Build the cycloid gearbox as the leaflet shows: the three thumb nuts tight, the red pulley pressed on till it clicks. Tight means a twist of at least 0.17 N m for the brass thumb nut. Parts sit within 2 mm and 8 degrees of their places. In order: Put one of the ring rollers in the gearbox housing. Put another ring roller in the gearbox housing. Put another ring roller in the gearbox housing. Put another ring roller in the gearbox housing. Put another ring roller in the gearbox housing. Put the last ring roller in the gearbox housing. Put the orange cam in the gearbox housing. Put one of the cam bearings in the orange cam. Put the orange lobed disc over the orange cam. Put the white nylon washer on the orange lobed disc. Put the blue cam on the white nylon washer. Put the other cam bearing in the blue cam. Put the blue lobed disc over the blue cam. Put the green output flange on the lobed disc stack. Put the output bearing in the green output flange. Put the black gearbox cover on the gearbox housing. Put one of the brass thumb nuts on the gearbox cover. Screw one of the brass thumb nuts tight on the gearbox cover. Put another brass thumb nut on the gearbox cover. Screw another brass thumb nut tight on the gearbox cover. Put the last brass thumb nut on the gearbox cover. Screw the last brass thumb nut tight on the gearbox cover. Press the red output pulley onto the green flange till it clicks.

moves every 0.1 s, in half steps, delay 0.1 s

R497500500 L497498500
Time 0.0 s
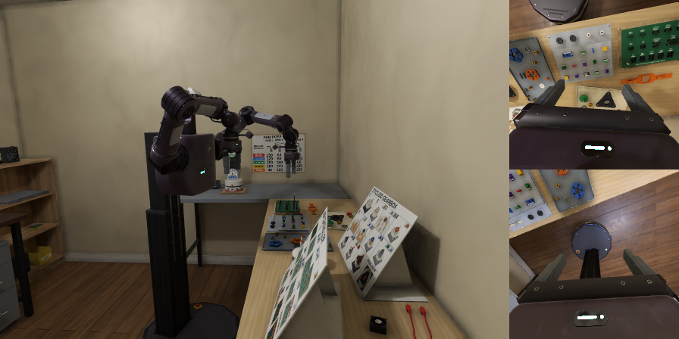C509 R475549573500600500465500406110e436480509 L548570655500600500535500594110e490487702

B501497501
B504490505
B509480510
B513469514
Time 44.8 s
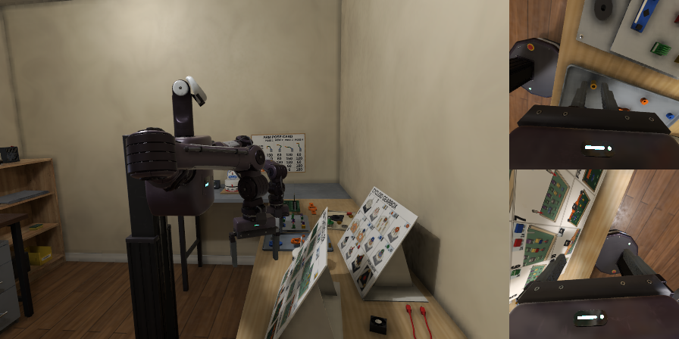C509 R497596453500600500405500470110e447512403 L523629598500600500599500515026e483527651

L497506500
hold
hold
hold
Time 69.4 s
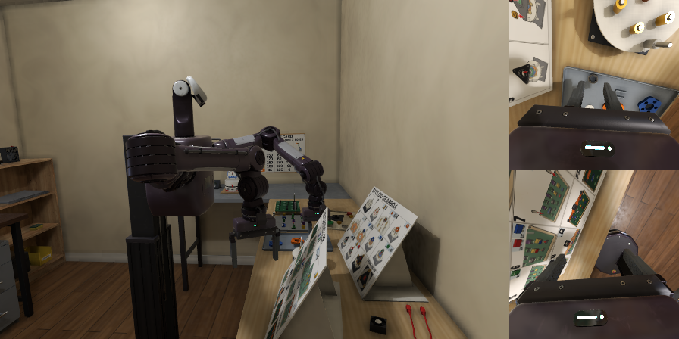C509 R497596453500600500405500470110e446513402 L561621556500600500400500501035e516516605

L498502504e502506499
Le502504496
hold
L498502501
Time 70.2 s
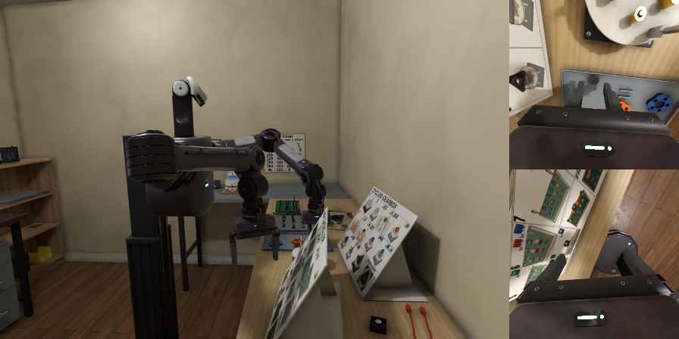C509 R497596453500600500405500470110e446513402 L561626557500600500400500508035e517518606

L498532501
L497526502500500500465
L498514501
L498506501
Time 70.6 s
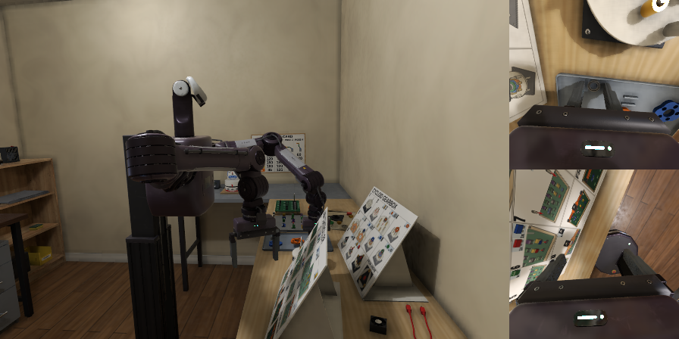C509 R497596453500600500405500470110e446513402 L561632557500600500400500508035e518522604

hold
hold
hold
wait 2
L498476501
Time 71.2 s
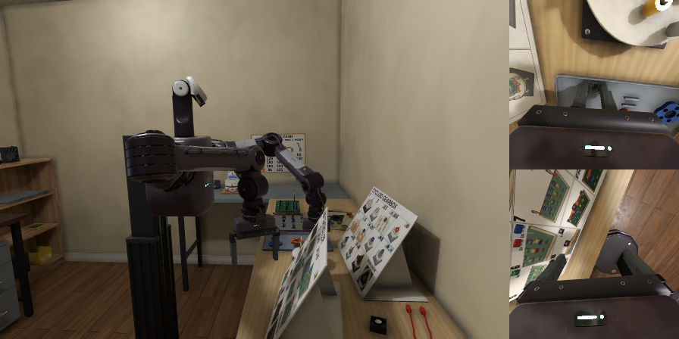C509 R497596453500600500405500470110e446513402 L561633557500600500400500508023e518523604

L498452501
L496424498500502500500
L491408487500508500500
L480422455500522500500
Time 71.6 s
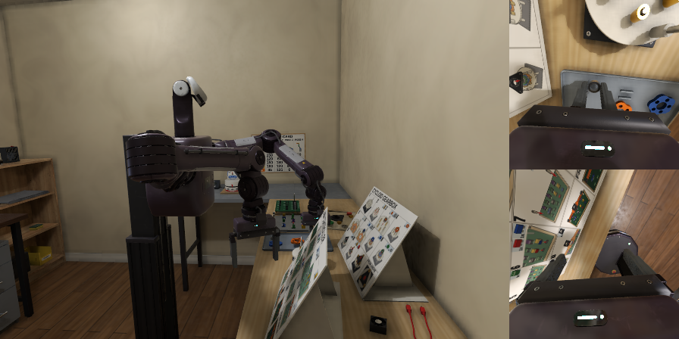C509 R497596453500600500405500470110e446513402 L561623556500600500400500509023e517518606

L466448421501536502500
L459468401503544500500
L459476397500546500500
L462482409500542500500
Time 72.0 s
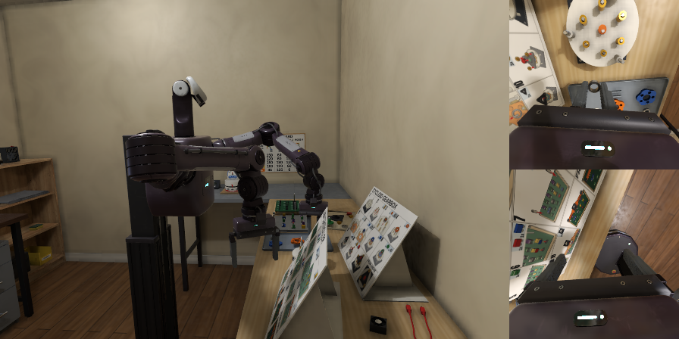C509 R497596453500600500405500470110e447513402 L555610541500600500405500532023e517510597

L468484427498534501500
L476490449497526500500
L484494467499516498500
L492496486500508500500
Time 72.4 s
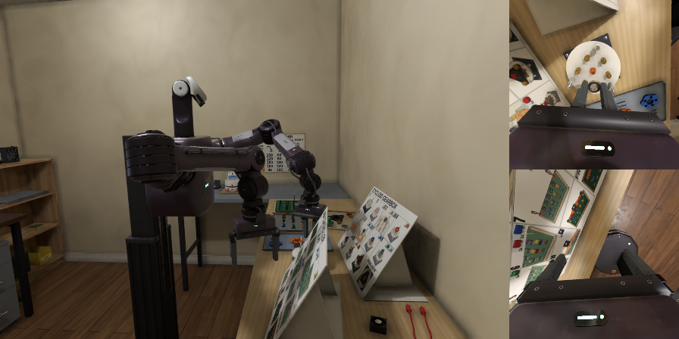C509 R497596453500600500405500470110e447513402 L549607524500600500418500557023e517508585

hold
L498498501
hold
L497502502
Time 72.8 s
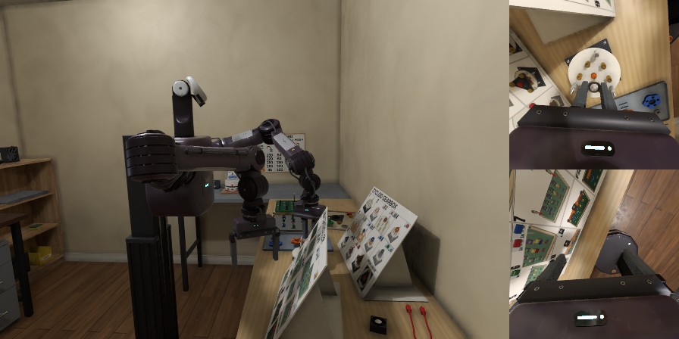C509 R497596453500600500405500470110e447513402 L548607522500600500420500559023e517507583

L498518504493500500500
L500534503486500500500
L501542504484500502500
L501542504487500502500
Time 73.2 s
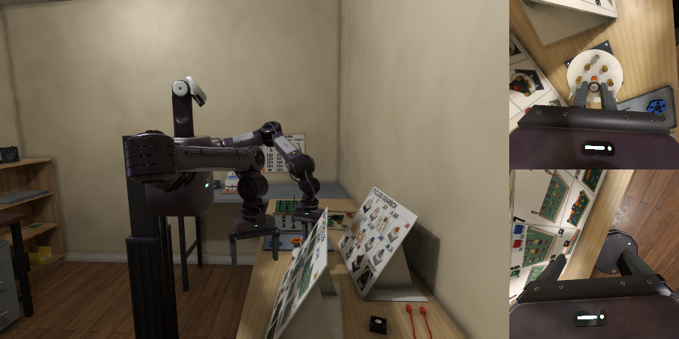C509 R497596453500600500405500470110e447513402 L548612522500600494420504559023e517510587

L500534503491500501500
L497524502496500501500
L497512500
L499502498
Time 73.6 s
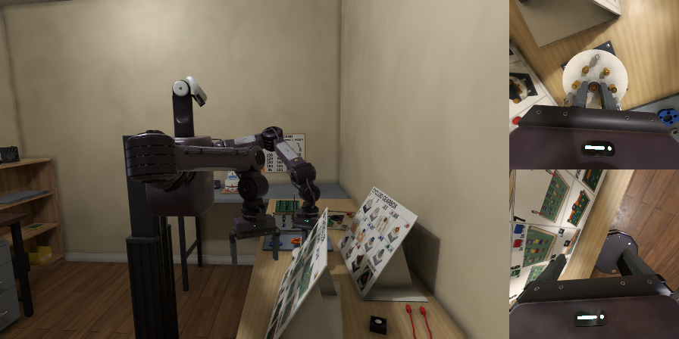C509 R497596453500600500405500470110e446513402 L548619522498599488420506559023e519516590

L498500497
hold
L499498498503500498500
L499498498510500497500
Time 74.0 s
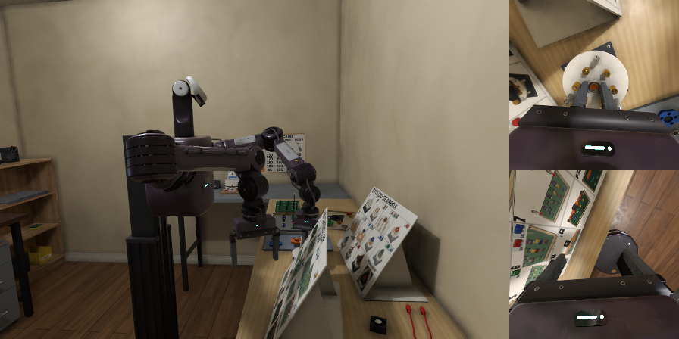C509 R497596453500600500405500470110e447513402 L548619521498599489420505559023e519516590

L498500501515500497500
L498500501515500497500
L498498504509500499500
hold
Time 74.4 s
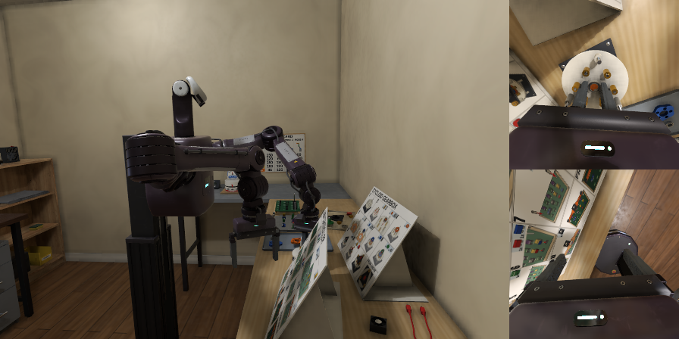C509 R497596453500600500405500470110e447513402 L548620521500600500420500560023e519515581

hold
hold
L498504501
L498508501
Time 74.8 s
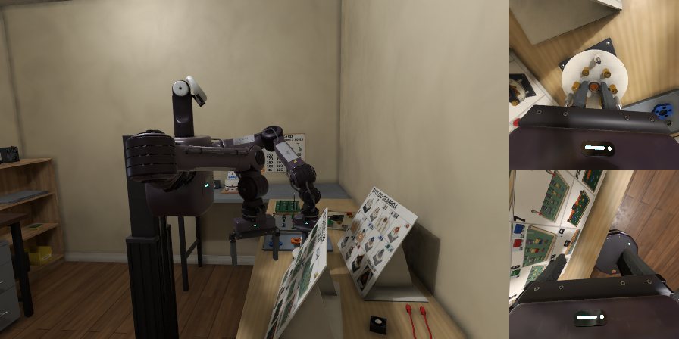C509 R497596453500600500405500470110e447513402 L548620522500600500420500560023e519515582

hold
hold
hold
L497498502500500500515
L497500502500500500508
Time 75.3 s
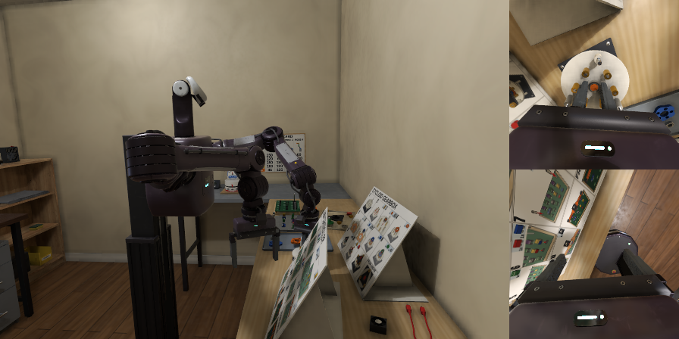C509 R497596453500600500405500470110e447513402 L548621521500600500420500560023e519516581

hold
hold
L500498503
hold
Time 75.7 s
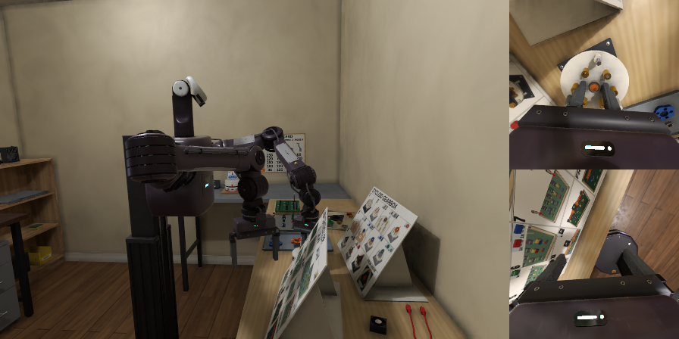C509 R497596453500600500405500470110e447513402 L548621522500600500420500560031e519516581

L498488501
L498468501
L498440504
L497414507
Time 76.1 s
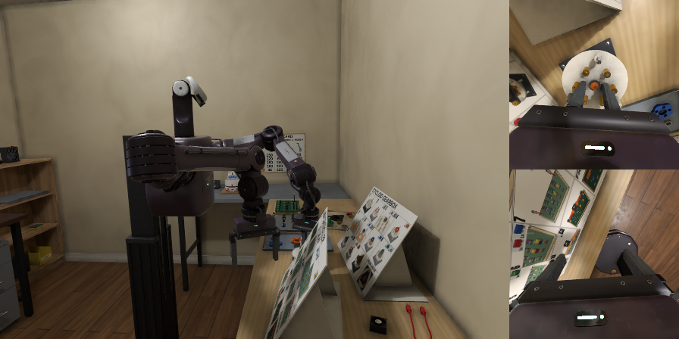C509 R497596453500600500405500470110e447513402 L548618521500600500420500560031e518514582

L496414530500492500540
L494440568500476500500
L492476596500466500500e487482582
L492510609501464502500
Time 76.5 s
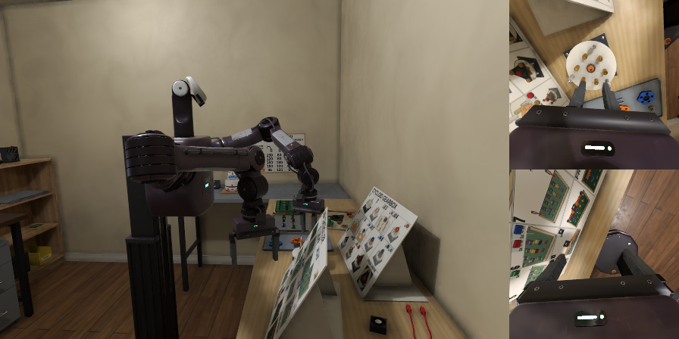C509 R497596453500600500405500470110e447513402 L548601528501600500415501553031e515505591

L493532608501466502500
L492546603500466500500
L492552599500466500500
L492554599500466500500
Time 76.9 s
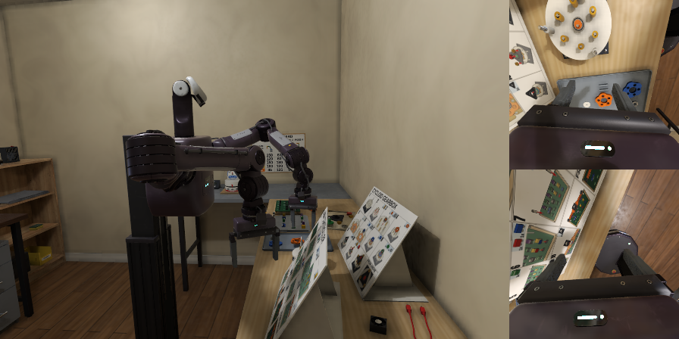C509 R497596453500600500405500470110e446513402 L546607552500600500404500528071e512507611

L493550593500470500500
L492542582500474500500
L495532562500480500500e483530542
L496522542500486500500e488530528
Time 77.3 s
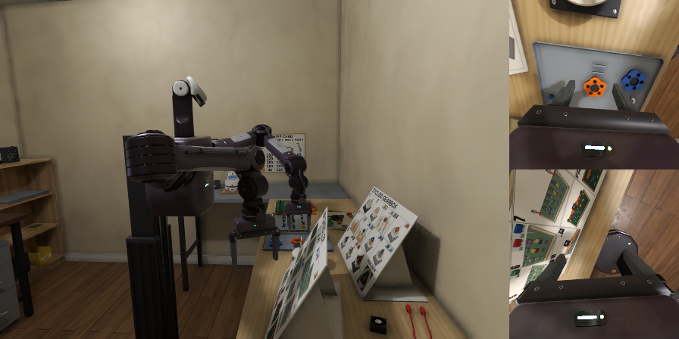C509 R497596453500600500405500470110e446513402 L545618572500600500400500505071e507514626

L497512524500492500500
hold
hold
L498498501
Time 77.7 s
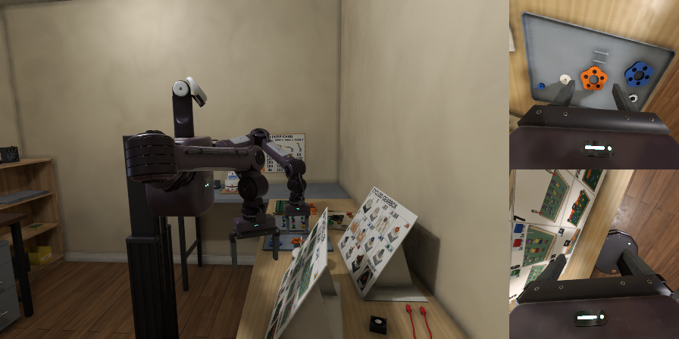C509 R497596453500600500405500470110e446513402 L544622578500600499400500498071e504518630

hold
L498498501500488500500
L498498501500466500500
L498500501500444500500
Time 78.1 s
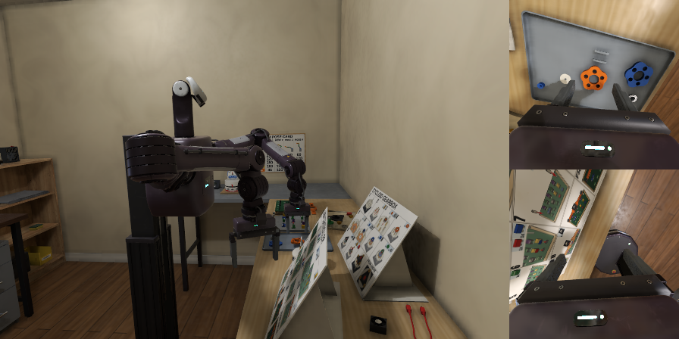C509 R497596453500600500405500470110e446513402 L544622578500600500400500491071e504518631

L498500501500428500500
L500498503500422500500
L500498503500420500500
L498498501500418500500
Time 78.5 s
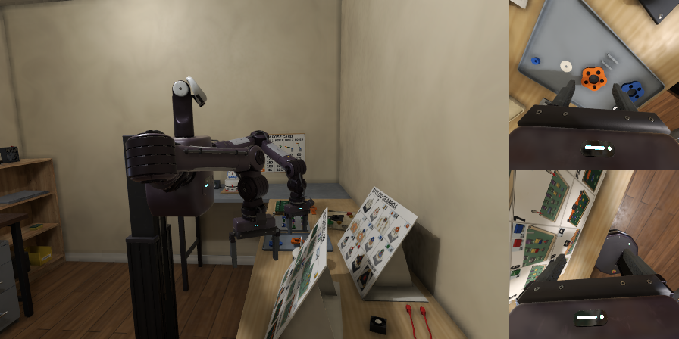C509 R497596453500600500405500470110e446513402 L544622578500600500415500447071e504521632

L498500501500418500500e503510498
L498500504500420500500
L497498502500420500500
L497498502500418500500
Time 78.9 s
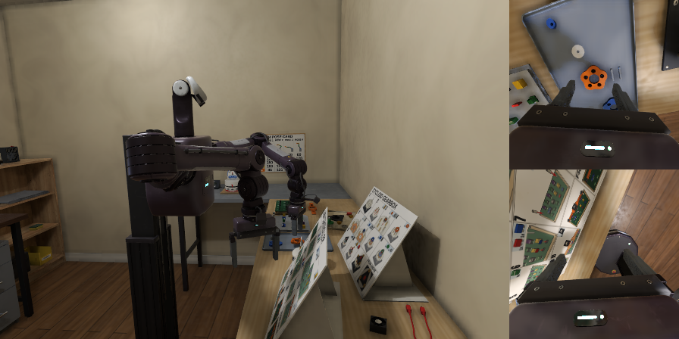C509 R497596453500600500405500470110e447513402 L544622578500600500462500407071e504523633

L501498502502418499500
L500500503500420500500e502504499
L498500501500420500500
L498498501500420500500
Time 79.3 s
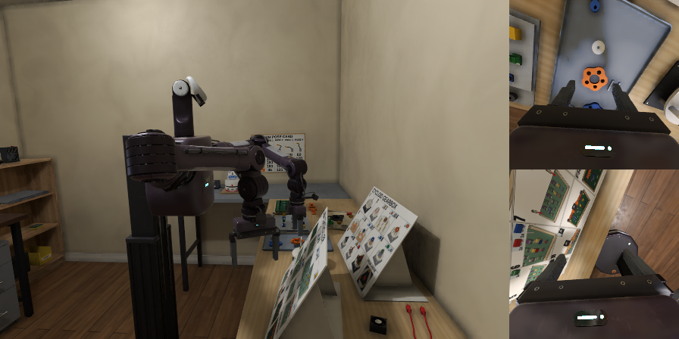C509 R497596453500600500405500470110e447513402 L545622579500600500524500403071e503526634

L498498501500420500500
L500498503500432500500e502494499
L498500501500450500500
L498498501500468500500
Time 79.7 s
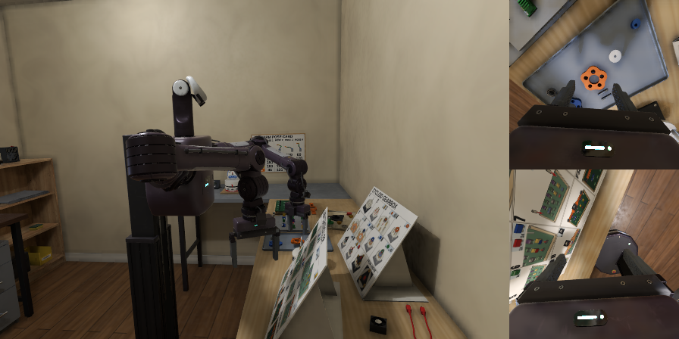C509 R497596453500600500405500470110e447513402 L545622579500600500573500432071e503527634

hold
hold
hold
L497514500
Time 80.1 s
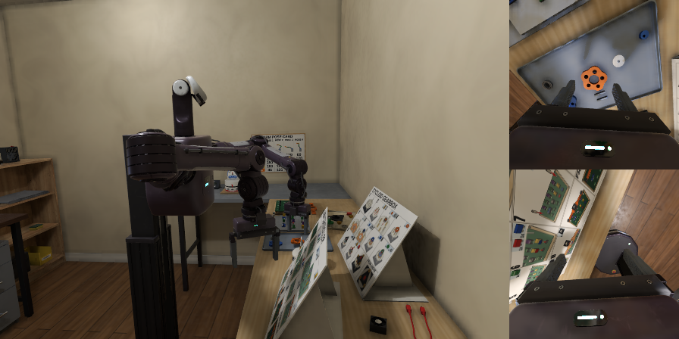C509 R497596453500600500405500470110e447513402 L545622579500600500582500443071e503527634

L497530500e507506493
L497536500
L498532501
L498530501
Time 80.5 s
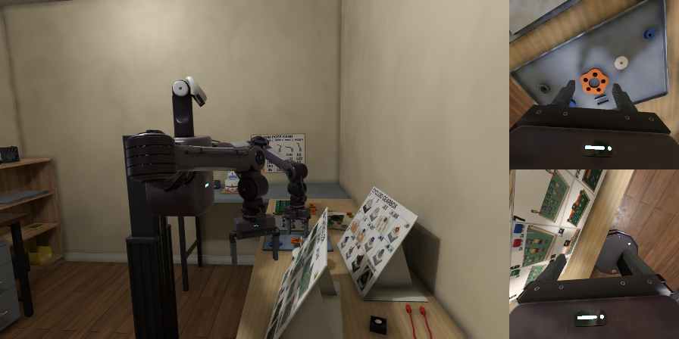C509 R497596453500600500405500470110e447513402 L545627579500600500582500443071e504528633

L498526501499500498460
L497516500499500498460
L498506501500500500460
hold
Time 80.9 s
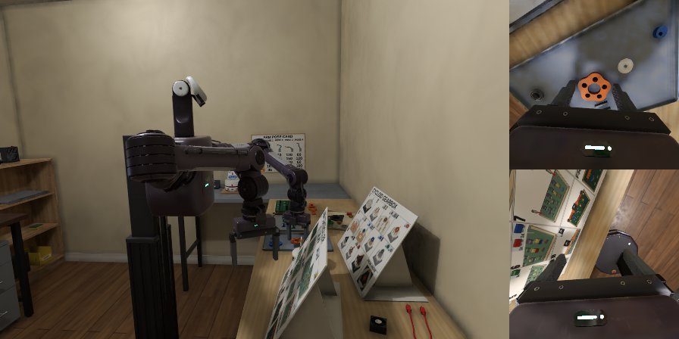C509 R497596453500600500405500470110e446513402 L544633579500600500582500443071e504531632

L497498500500500500460
L497498500502500499490
L498498501502500499490
L498498501500500500490
